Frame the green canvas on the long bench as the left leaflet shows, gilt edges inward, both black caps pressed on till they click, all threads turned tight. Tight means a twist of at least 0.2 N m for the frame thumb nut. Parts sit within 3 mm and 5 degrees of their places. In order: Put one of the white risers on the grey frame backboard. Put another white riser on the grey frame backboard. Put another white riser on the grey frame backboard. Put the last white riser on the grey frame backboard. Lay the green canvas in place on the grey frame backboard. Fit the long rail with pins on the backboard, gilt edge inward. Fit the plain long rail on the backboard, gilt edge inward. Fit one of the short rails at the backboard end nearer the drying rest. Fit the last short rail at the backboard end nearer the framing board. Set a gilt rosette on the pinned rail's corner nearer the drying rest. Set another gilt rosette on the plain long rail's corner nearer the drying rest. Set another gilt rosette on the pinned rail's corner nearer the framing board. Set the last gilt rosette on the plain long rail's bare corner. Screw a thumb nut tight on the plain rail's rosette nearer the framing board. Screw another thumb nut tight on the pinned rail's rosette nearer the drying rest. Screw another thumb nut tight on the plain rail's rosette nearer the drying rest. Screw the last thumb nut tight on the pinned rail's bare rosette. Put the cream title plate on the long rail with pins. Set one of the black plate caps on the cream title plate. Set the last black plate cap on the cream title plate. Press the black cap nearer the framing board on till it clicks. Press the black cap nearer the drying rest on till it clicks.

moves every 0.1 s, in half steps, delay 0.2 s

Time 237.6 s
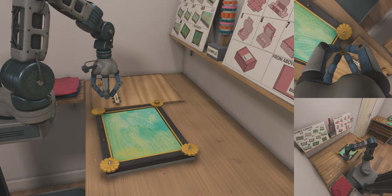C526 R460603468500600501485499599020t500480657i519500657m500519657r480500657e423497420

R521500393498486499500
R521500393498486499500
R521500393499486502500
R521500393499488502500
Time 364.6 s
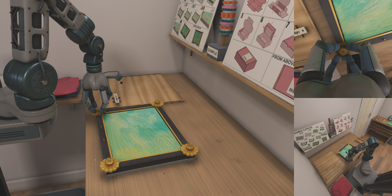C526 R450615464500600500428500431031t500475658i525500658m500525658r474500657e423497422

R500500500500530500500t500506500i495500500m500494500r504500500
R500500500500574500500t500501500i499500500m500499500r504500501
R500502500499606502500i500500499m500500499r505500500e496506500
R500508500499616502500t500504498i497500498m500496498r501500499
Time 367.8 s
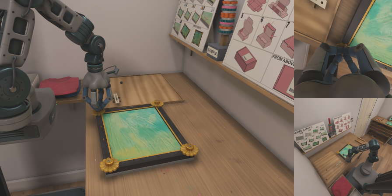C526 R451614465500600500494500400007t500488654i510500653m500514655r483500655e418502421

Rt500506495i489500491m500484489r518500489
Rt500488502i513500502m500508500r494500500
Rt500481504i522500505m500517503r485500503
Rt500479505i525500506m500520505r482500504
Rt500486503i525500506m500523506r480500506
Rt500497501i509500502m500516504
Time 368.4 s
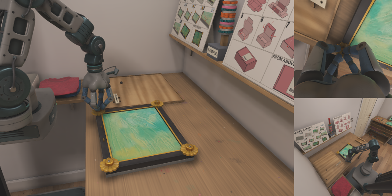C526 R451615465500600500493500400024t500474656i521500655m500517652r482500653e418502421

Rt500501500
R497496496500500500500t500502500i498500500m500511504r493500503
R497466496i497500499r501500500
R502448508503486499500i497500500m500503502r504500500
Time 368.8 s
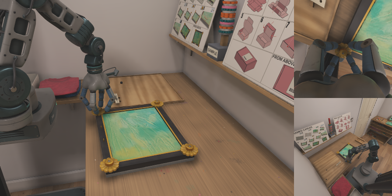C526 R451616465500600500492500400043t500467658i535500658m500529655r465500658e419502422

R507448525500460500500i498500500m500496499r504500499
R509468537500440500500m500494498
R511486543500428500500m500495499
R511498543500424500500
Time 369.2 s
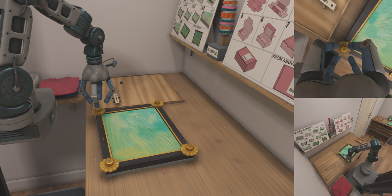C526 R452606469500600500516500401047t500468658i532500658m500534658r468500658e417500419

R511500545500424500500
R510502547500424500500
R511500545500424500500
R511502545500424500500
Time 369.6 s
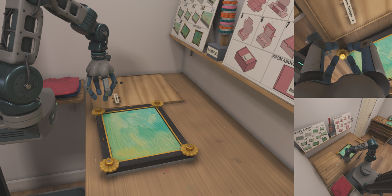C526 R454605478500600500565500424045t500468658i532500657m500532658r468500657e423501426

R511500545500424500500e517514535
R511500545501424498500
R510500544501424498500
R511500545500424500500
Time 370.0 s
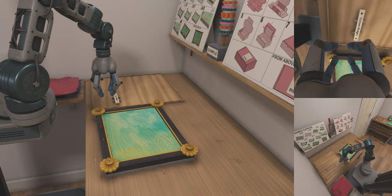C526 R456605487500600500595500470045t500468658i532500657m500532658r468500657e427503433

R511502545500424500500
R511500545500424500500
R511500545500424500500
R511500545500424500500
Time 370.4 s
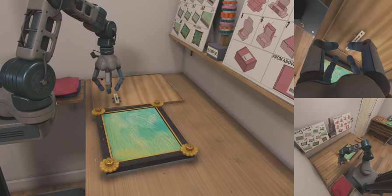C526 R459605497500600500597500525045t500468658i532500657m500532658r468500657e431505441

R511500545503424499500
R510508544503428499500
R509522542500432500500e513524537
R507536532498448499500
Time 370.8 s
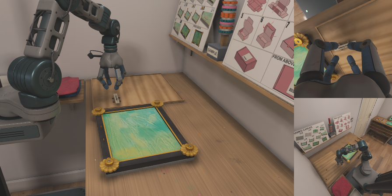C526 R461606506500600501570500571045t500468658i532500657m500532658r468500657e434507448

R504540514500474500500
R501530503
hold
R500504500501500498500
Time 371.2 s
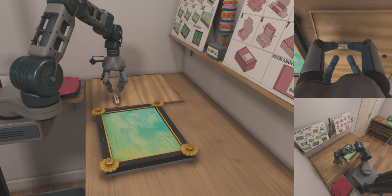C526 R462613510499600500551501586044t500468658i532500657m500532658r468500657e436511453

hold
R500500500
hold
hold
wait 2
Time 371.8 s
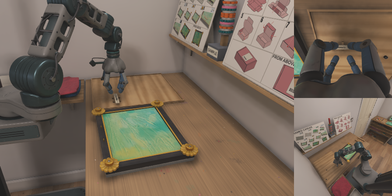C526 R462614510500600500551500586044t500468658i532500657m500532658r468500657e437512454

hold
R500502500
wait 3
R501514498
R501528498
R499534497
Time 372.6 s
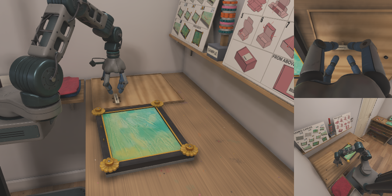C526 R462614510500600500551500586044t500468658i532500657m500532658r468500657e437512454

R498530499
R500528500
R500524500
R500514500
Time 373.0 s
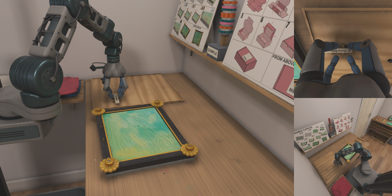C526 R462620510500600500551500586044t500468658i532500657m500532658r468500657e438514456

hold
hold
Rt500506500i495500500m500494500r505500500
hold
